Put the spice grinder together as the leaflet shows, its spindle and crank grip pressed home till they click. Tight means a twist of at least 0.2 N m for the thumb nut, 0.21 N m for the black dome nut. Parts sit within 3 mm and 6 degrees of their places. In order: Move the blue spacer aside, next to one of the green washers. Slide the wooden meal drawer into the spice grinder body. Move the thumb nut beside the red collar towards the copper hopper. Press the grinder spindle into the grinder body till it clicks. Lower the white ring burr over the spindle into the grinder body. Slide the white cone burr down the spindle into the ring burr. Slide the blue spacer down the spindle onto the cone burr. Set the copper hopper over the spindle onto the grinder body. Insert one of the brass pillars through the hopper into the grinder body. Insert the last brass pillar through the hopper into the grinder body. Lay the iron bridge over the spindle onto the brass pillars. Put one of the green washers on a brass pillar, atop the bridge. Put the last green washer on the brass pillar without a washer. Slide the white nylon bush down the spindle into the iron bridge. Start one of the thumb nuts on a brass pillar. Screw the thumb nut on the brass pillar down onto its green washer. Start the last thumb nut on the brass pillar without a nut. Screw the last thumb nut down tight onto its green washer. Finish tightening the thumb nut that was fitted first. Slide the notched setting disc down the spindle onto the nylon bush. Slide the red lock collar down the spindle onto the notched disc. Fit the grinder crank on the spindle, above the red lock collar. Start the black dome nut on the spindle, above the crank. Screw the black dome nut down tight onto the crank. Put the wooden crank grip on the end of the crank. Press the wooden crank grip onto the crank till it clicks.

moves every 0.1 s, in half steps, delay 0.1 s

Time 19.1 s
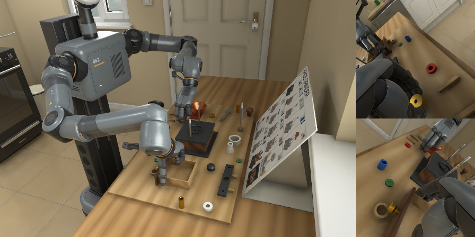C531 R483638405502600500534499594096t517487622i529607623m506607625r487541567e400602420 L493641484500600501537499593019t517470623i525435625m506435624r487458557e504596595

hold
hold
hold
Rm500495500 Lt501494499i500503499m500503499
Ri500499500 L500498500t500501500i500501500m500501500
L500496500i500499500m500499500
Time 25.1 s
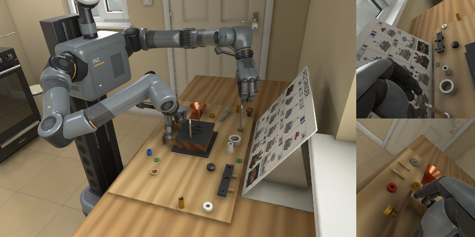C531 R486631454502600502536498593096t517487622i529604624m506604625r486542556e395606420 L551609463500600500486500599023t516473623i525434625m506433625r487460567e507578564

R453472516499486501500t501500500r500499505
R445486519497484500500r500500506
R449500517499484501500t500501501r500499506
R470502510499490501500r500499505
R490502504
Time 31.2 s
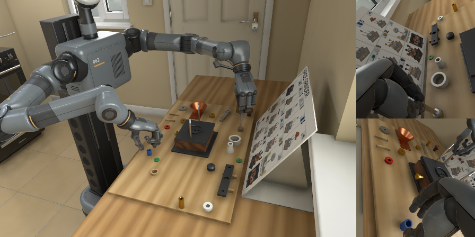C531 R462634433501600500588499548028t517524624i526569625m506569624r487540567e353596418 L550622463500600500485500599000t517462623i524447625m506446624r487460563e507584566

L487448496501506499500r500500497
L470434490501514499500r500500497
L446436481500524500500e499470490
L423456475500532500500r500499498e498480487
L412474469500538500500e497492480
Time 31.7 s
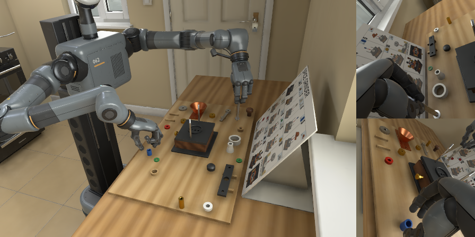C531 R462634433501600500588499548028t517524624i526569625m506569624r487540567e353596418 L544609461501600500495500600000t517462623i524447624m506446624r487460559e507579564

L408480468501542501500e496496473
L409480469501542501500t501483493r500499499e493494470
L409480470499540501500e493494468
L409484469499540501500e490494465
L414488471501540501500
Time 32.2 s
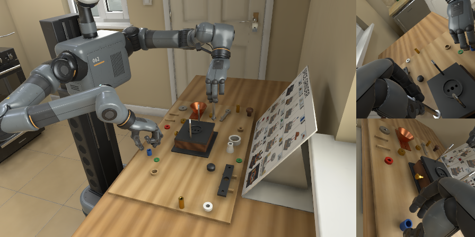C531 R462634433501600500588499548028t517524624i526569625m506569624r487540567e353596418 L517603452501600500535500594000t517461623i524447624m506446625r487458557e504577556

L433502476501530501500
L465526488500516500500
L489532497
L499518501
hold
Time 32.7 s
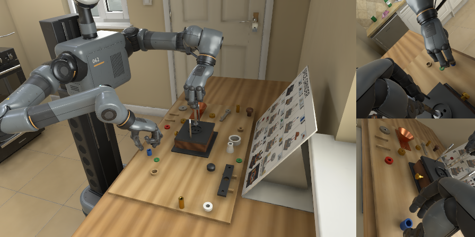C531 R462634433501600500588499548028t517524624i526569625m506569624r487540567e353596418 L505607448500600500552500585000t517461623i524447624m506446625r487458557e503579552

hold
L500498500
L501500501496500501500
L499502504490500504500
L497506506489500503500
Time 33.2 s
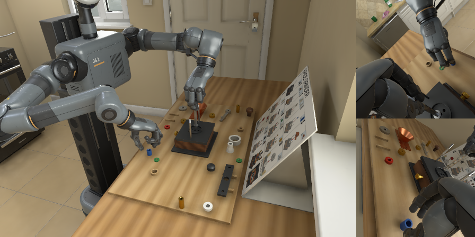C531 R462634433501600500588499548028t517524624i526569625m506569624r487540567e353596418 L505607448500600498552502585000t517461623i524447624m506446625r487458557e504581553

L499508504
L499510501
L499512499
L499512499
L500510500
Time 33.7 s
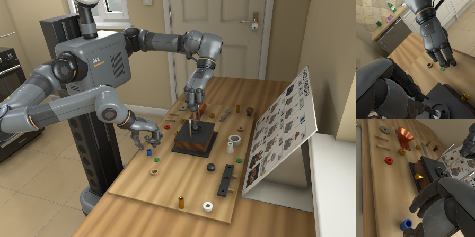C531 R462634433501600500588499548028t517524624i526569625m506569624r487540567e353596418 L504609448499600494552506585000t517461623i524447624m506446625r487458557e504583555

L499506501
hold
L500500500
hold
hold
Lt503475489i499514494m500515492
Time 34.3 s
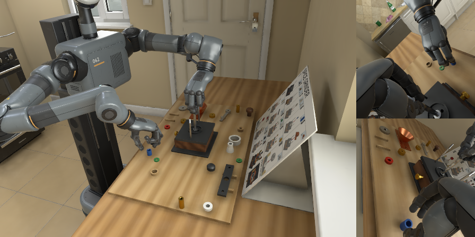C531 R462634433501600500588499548028t517524624i526569625m506569624r487540567e353596418 L504611448499600494552506585000t517461623i524447624m506446625r487458557e504584555

Lt504470485i499517492m500517490
L500504503t504469484m500518489r500499499
L501510504t505469484i499516492m500518490
L504514507t505469484
L504520507
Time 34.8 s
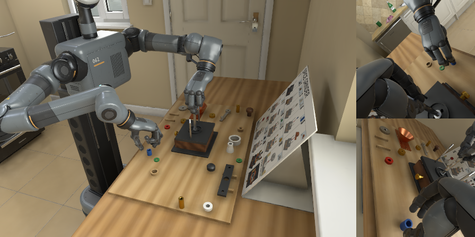C531 R462634433501600500588499548028t517524624i526569625m506569624r487540567e353596418 L505611449499600493552506585000t517460622i524450624m506446625r486457556e504584556

L504524507
L506526506
L506526506
L506528506
R504500501
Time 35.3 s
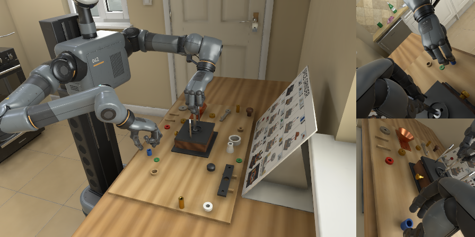C531 R462634433501600500588499548028t517524624i526569625m506569624r487540567e353596418 L505611449499600492552507585000t517460622i524450624m506446625r486457556e505585557

L506528506
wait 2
L504520504
L501514501
L501506499
L500500497
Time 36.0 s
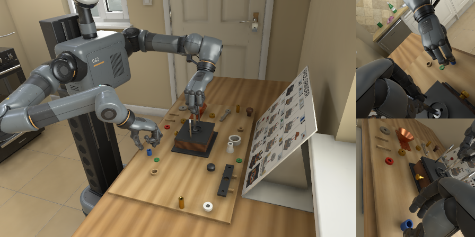C531 R462634433501600500588499548028t517524624i526569625m506569624r487540567e353596418 L504611449499600493552507585000t517460622i524450624m506445625r486457556e504585556

R500500497 L500496497
R499500499 L500492497
hold
hold
R500500500
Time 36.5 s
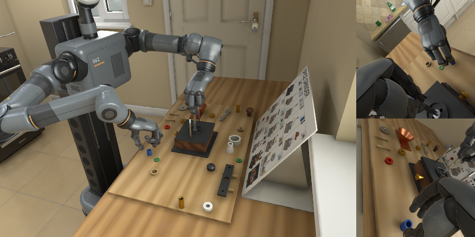C531 R462634433501600500588499548028t517524624i526569625m506569624r487540567e353596418 L504611449499600494552506585000t517460622i524450624m506445625r486457556e504584556

hold
Lt504476489i499512494m500514492
L501494499t501492497i500504498m500505497
L501496499t500501500i500499500m500499500
Lt500501500i500499500m500499500
L501498499t500501500i500498500m500498500
Lt500501500i500498500m500498500
L503494497500498500500t500505500i501492501m500494500r500501502
L508478497501494501500t500513500i501487500m500488499r500501505
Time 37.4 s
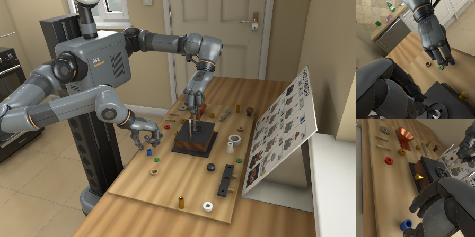C531 R462634433501600500588499548028t517524624i526569625m506569624r487540567e353596418 L504611449499600494552506585001t517463623i524448624m506442626r486457556e504584556

L518470498500486503500t500517501i502480500m500484499r500501505
L540490497501470507500t500519500i502477498m500484499r500501505e504484504
L564516495504454513500t500517501i502480500m500486500r500501505
R501500501 L576532497506444514500t500510500i501490501r500501504
L575538495506442514500r500501503
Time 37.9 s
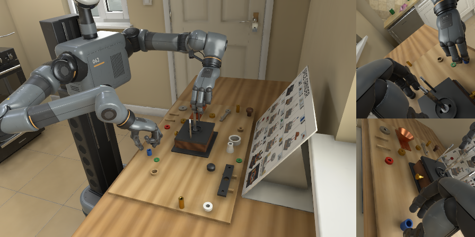C531 R462634433501600500588499548028t517524624i526569625m506569624r487540567e353596418 L515610448493600496527506596052t517487624i527417624m506420625r487459564e505582556

R500500500 L573540494506442514500
L573540494504442513500
L573538494504442513500
L571542494504444513500
L561554495504452510500
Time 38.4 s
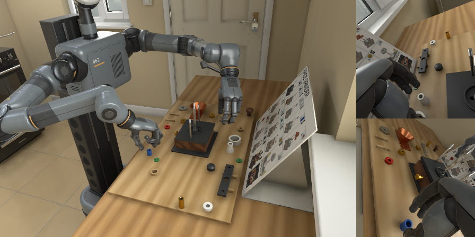C531 R462634433501600500588499548028t517524624i526569625m506569624r487540567e353596418 L532619446483598495478501598055t517489623i527417625m506417625r487460566e504584555

L545568497503464508500
L524566498501480504500e494520492
L507556499
L500530500
L500510500
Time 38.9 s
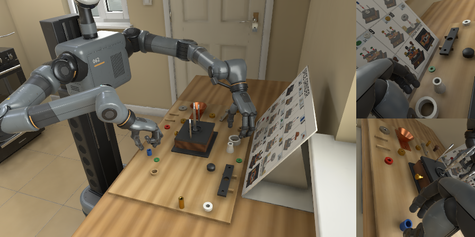C531 R462634433501600500588499548028t517524624i526569625m506569624r487540567e353596418 L542635445478597493453496588055t517489623i527417625m506417625r487460566e502589552

L500500500
hold
L499502501
L499512501
L497524500
L497526500
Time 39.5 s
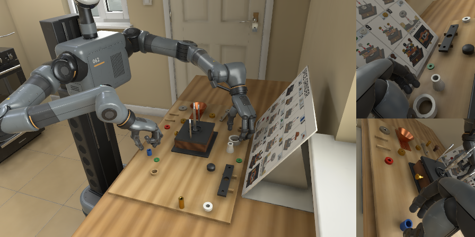C531 R462634433501600500588499548028t517524624i526569625m506569624r487540567e353596418 L542636445479597492453497588055t517489623i527417625m506417625r487460566e502590552

L499522499
L500512500500500497500
hold
L501500501500500500500
L500500500
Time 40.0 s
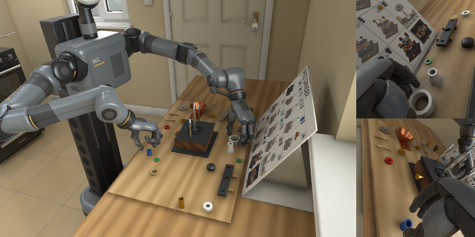C531 R462634433501600500588499548028t517524624i526569625m506569624r487540567e353596418 L542641445480598492453497588055t517489623i527417625m506417625r487460566e502592552

hold
Lt500496500i500503500m500503500
Lt500494500i500505500m500505500
Lt500494500m500505500
Lt500496500i500505500m500505500
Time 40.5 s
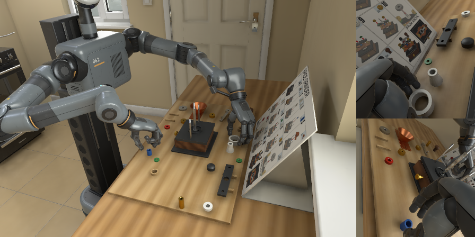C531 R462634433501600500588499548028t517524624i526569625m506569624r487540567e353596418 L542641445479598492453497588046t517484623i526421625m506422625r487460566e502592552

Lt500496500i500505500m500505500
Li500505500m500505500
Lt500496500i500505500m500505500
Lt500501500i500500499m500505500
Li500499500m500505500
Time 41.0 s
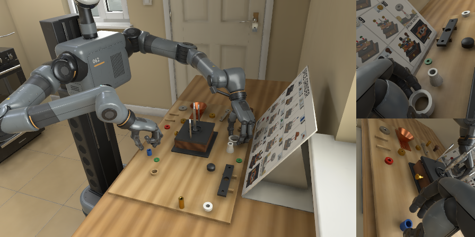C531 R462634433501600500588499548028t517524624i526569625m506569624r487540567e353596418 L542641445479598492453497588039t516482624i526425625m506429625r487460566e502592552

Lt501497500i500502500m500501500
Lt501491499i500505500m500501499r500500498
Lr500500497
L500496500t500494499i500503499
L500478500t500494499i500504499m500502499r500500497
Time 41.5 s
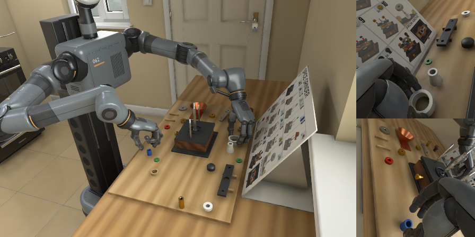C531 R462634433501600500588499548028t517524624i526569625m506569624r487540567e353596418 L542641445479598493453497588037t517481624i526425625m506429624r487460564e502592552

L499452501t500493499r500500497
L496424501
L492404500t501492499i500505500m500503500r500500497
L482396502e509450508
L467398502m500503499r500499497e507452516
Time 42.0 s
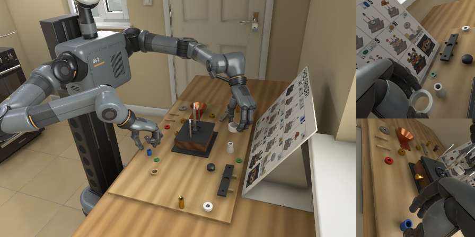C531 R462634433501600500588499548028t517524624i526569625m506569624r487540567e353596418 L541624445479598492453497588036t516481623i526426625m506429625r487460560e503586553

L451404505e509458520
L435414506t501491499i500506499m500504499
L422426508t501489499m500504499r500499499
L414438508t501489498i499507499
L410444506r500499499
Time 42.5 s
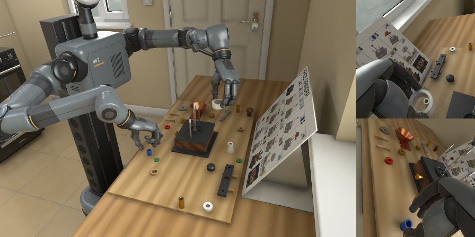C531 R462634433501600500588499548028t517524624i526569625m506569624r487540567e353596418 L525601447480598492453497588036t516480624i526426625m506430624r487458557e505576558

L411452508r500499499
L427486506
L449522503e503506511
L476550502e503516508
Re499496499 L494564500e507526510
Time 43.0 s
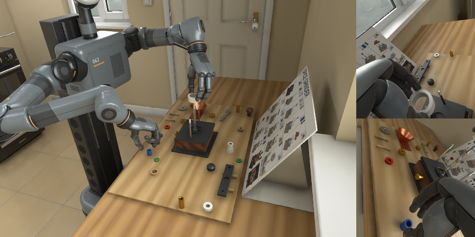C531 R462634433501600500588499548028t517524624i526569625m506569624r487540567e353596418 L506599448480598492453497588036t516480623i526426625m506430624r486457556e506574562

L501568501
L499566501
L499566501
L500564500
L500562500
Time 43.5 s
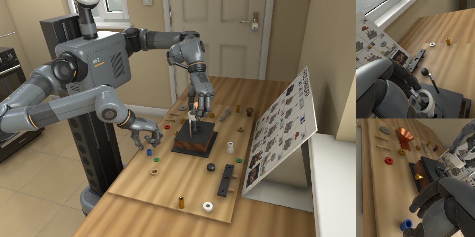C531 R462634433501600500588499548028t517524624i526569625m506569624r487540567e353596418 L506617448479598492453497588036t516480623i526426625m506430624r486457556e507583564

L500556500
L501532501
hold
hold
hold
hold
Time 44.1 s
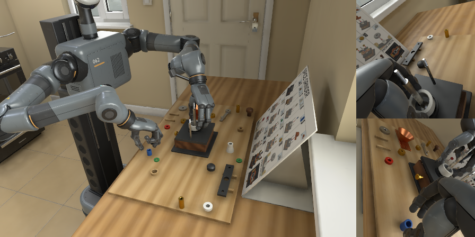C531 R462634433501600500588499548028t517524624i526569625m506569624r487540567e353596418 L506624449479598492453497588036t516480623i526426625m506430624r486457556e506587565

L500502500497500503500
L500504500494500503500
L500504500
L500504500
L500508500
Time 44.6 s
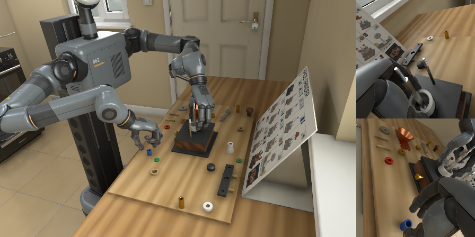C531 R462634433501600500588499548028t517524624i526569625m506569624r487540567e353596418 L506625448478597490453498588036t516480623i526426625m506430624r486457556e506588566

L500510500
L500506500
hold
hold
Lt501495499i500503499m500502499
Lt500501500i500501500m500501500
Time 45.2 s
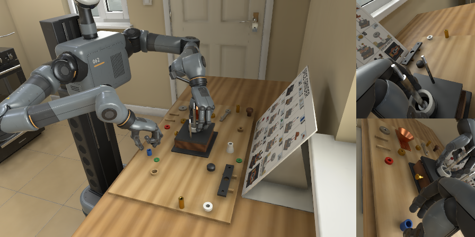C531 R462634433501600500588499548028t517524624i526569625m506569624r487540567e353596418 L506626448478597490453499588036t516480623i526426625m506430624r486457556e506589566

L501498501i500499500m500499500
L501492501t500501500i500498500m500498500
L500474500t500501500i500497500m500497500e501484501
L499452499t500502500i500497500m500497500e503468497
L501424499t500508500i501493500m500490500r500502504
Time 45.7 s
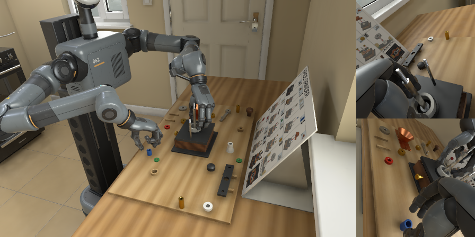C531 R462634433501600500588499548028t517524624i526569625m506569624r487540567e353595418 L506621448478597490453499588042t516483623i526423625m506427624r486457556e507585566

L507404496500502500500t500507500m500490500r500503506
L523398486501504499500r500502507
L542408474503508497500r500501506
L566440461504512493500r500500504
L582476451506514491500r500500503
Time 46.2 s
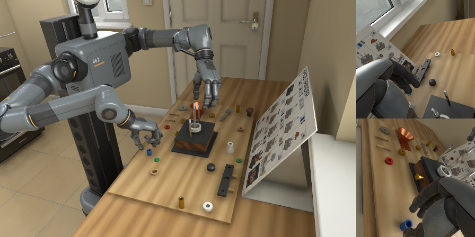C531 R462634433501600500588499548028t517524624i526569625m506569624r487540567e353596418 L515598443480598493458498591056t516490623i527417625m506417624r487460565e505574556

L587512448504514490500
L583542453504514490500
L562574466503510491500
L539594477501506493500
L521608490e491544483
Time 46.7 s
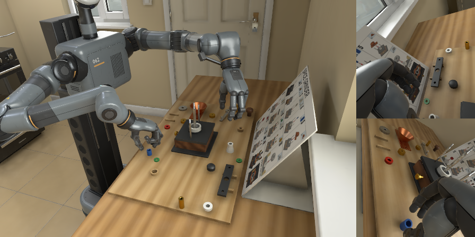C531 R462634433501600500588499548028t517524624i526569625m506569624r487540567e353595418 L533611433486599499468496595056t516490623i527417625m506417624r487460567e495576537

L508608497e501546501
L501592501e504544507
L500568500e500532503
L500536500
hold
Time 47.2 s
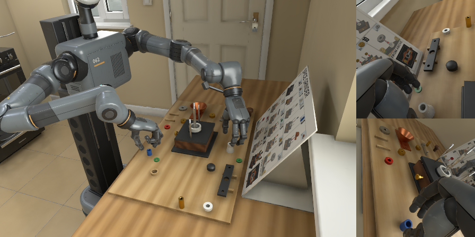C531 R462634433501600500588499548028t517524624i526569625m506569624r487540567e353596418 L534632432487599499468497595057t516490623i527417625m506417624r487460567e495585537

hold
hold
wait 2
L500514500t501494500i500505500m500506500
L500526500t501488500i499511500m500511500
L500528500t500488500i499512500m500512500
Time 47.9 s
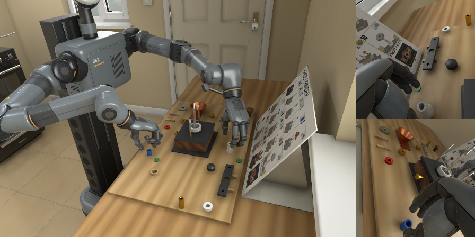C531 R462634433501600500588499548028t517524624i526569625m506569624r487540567e353595418 L534633432487599499468497595054t516489623i527418625m506418624r487460567e495585537

L500520500t500496500i500502500m500502500
Lt501485497i500506498m500507498r500499498
L499504501t500499500i500503500m500502500r500499500
Lt500496499i500505499m500504499
Lt501488497i499509498m500508498r500500498
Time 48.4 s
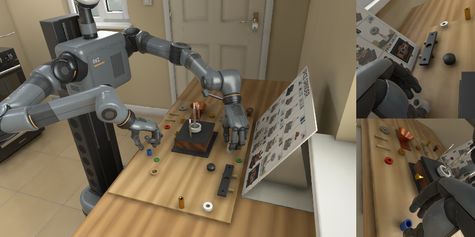C531 R462634433501600500588499548028t517524624i526569625m506569624r487540567e353595418 L534638432487599499468497595026t517474623i526430624m506431624r487459566e494588537

Lt500502501i500499500m500499501r500501501
hold
Lt499503502i500500502m500501502
hold
Lt500495500i500505500m500506500
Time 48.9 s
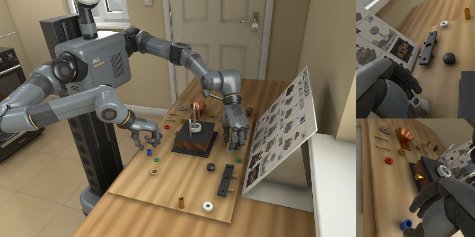C531 R462634433501600500588499548028t517524624i526569625m506569624r487540567e353595418 L534638432487599499468497595026t517474624i526431625m506431625r487460567e494588537

Lt500495500i499507500m500506500
Lt500495500i499506500m500506500
Lt500496500i499506500m500506500
Lt500501500i500505499m500501499
Lt500495498m500503498r500500499
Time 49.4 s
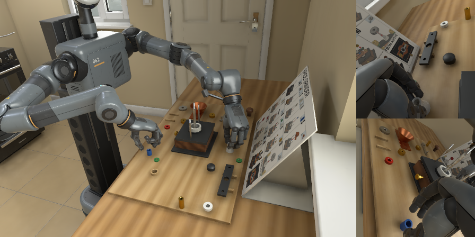C531 R462634433501600500588499548028t517524624i526569625m506569624r487540567e353595418 L534638432487599499468497595012t517469624i525440625m506440626r487460567e494588537

L500500500t501490497i500504498m500504497r500500497
Li500503499m500503499
L500486500t501491498m500503499r500500497
L500464500t501492498r500500497
L499438501m500504498r500500497
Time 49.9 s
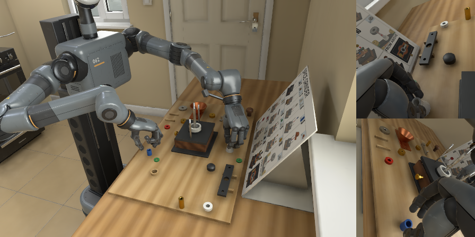C531 R462634433501600500588499548028t517524624i526569625m506569624r487540567e353595418 L534636432487599499468497595011t517468623i525440625m506440625r487460564e495586537

L494412503
L487398507500502500500r500500497
Re500500500 L477394511e514450520
L463400520
L449408526t501492498i500505498r500499498
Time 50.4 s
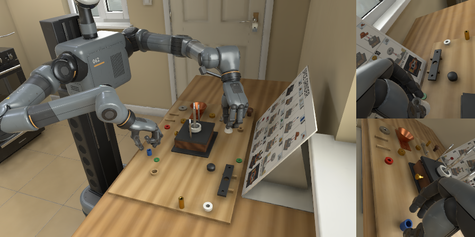C531 R462634433501600500588499548028t517524624i526569625m506569624r487540567e353596418 L531612434487599498469497595011t517468623i525440625m506440625r487460559e499575542

L437420533t501491497i500506498m500505498
L425432539t501490497
L418442543r500499499
L417448544e514476548
L431470536r500499499
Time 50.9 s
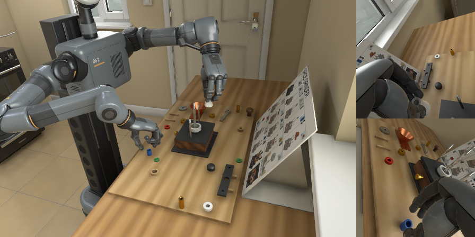C531 R462634433501600500588499548028t517524624i526569625m506569624r487540567e353596418 L514594443487599498469498595010t517468623i525441625m506440625r487459557e503571553

L456508522
L482528507
L496520501
Lt500493498i500504499m500504499r500499500
hold
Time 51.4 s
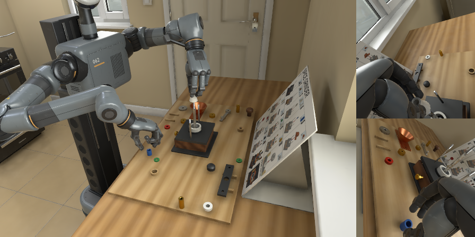C531 R462634433501600500588499548028t517524624i526569625m506569624r487540567e353596418 L504593448487599499469497595010t517468623i525441625m506440625r487458557e505571559

hold
hold
R500514500 L500504500499500493500
R499528501 L499510499496500487500
R499530501 L497528500
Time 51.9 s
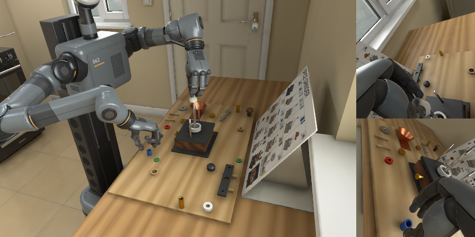C531 R462636433501600500588499548028t517524624i526569625m506569624r487540567e353597418 L504594448490599498469499595011t516468623i525441625m506440625r486457557e505571560

R499522501 L499544501
R501512501 L501540501
L503526500499500499500
R500500500 L500534500
L500550500
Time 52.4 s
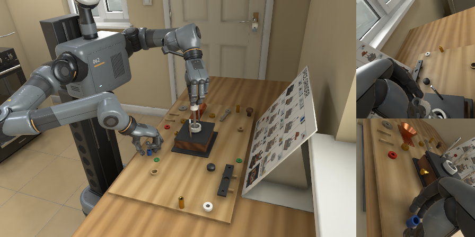C531 R462640433501600500588499548028t517524624i526569625m506569624r487540567e353598419 L504602448493600496469501595011t516468623i525441625m506440625r486457557e506575561

L500560500
L500562500e501522507
L500562500
R499500501 L500558500
L499542501
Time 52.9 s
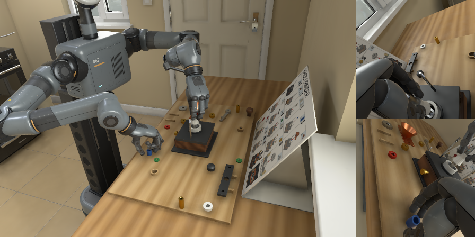C531 R462640433501600500588499548028t517524624i526569625m506569624r487540567e353598419 L504619448493600496469501595011t516468623i525441625m506440625r486457557e506583563

L500520500
hold
hold
hold
hold
Rt500503500i500497500m500498500 Lt501495499i500503499m500503499
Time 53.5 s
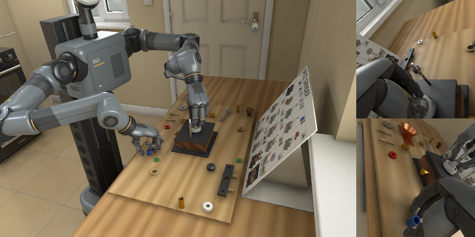C531 R462640433501600500588499548028t517524624i526569625m506569624r487540567e353598419 L504623448493600496469501595011t516468623i525441625m506440625r486457557e506584563

Rt500506500i500495500m500496500 Lt500498500i500501500m500501500
Ri500495500m500496500 L499498501t500501500i500499500m500499500
Rt500504500i499495500m500496500 L499492501t500501500i500499500m500499500
Rt500504500i499495500m500496500 L501472501t500502500i500498500m500498500
Rt500504500i499494500m500496500 L501448501t500502500i500497500m500497500
